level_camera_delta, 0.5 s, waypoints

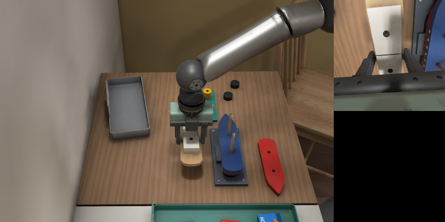R 51 851 780, 1 100 0, 100 -1 0, 57. Base. Camera 929, -1 69 72, 100 2 0

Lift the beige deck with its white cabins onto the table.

R494565500500500501490 B500500500
